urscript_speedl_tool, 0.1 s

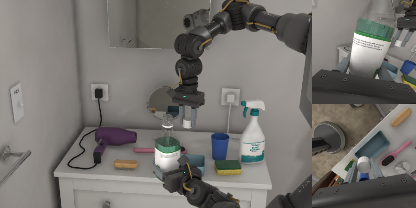R 116 581 1376, 1 100 -1, -81 1 59, 36. L 31 633 1141, -47 4 88, 88 0 47, 67. Camera 800, 0 35 94, 100 0 0

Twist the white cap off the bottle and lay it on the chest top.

speedl(in_tool([-0.129, 0.051, 0.115, 0.02, -0.03, 0.71]), a=5) # right
rq_move(185) # right
speedl(in_tool([0.000, 0.000, 0.000, 0.00, 0.00, 0.00]), a=5) # left
rq_move(105) # left
